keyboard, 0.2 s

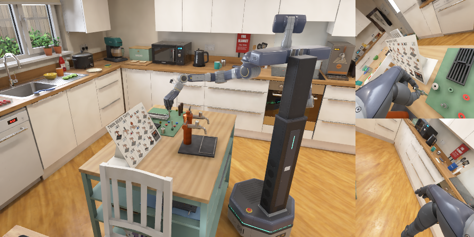R 951 622 1986, 0 100 0, -35 0 94, 96, tips 15 -12 123, 21 106 124, 4 106 125, -13 107 122, -28 104 102. L -66 670 1635, 0 100 0, 79 0 61, 0, tips 15 -38 124, 17 -56 126, 7 -45 63, -10 -42 56, -22 -42 51. Base. Camera 877, 0 42 91, 100 0 0

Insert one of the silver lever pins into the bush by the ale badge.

L> d19 r32 s27 q4
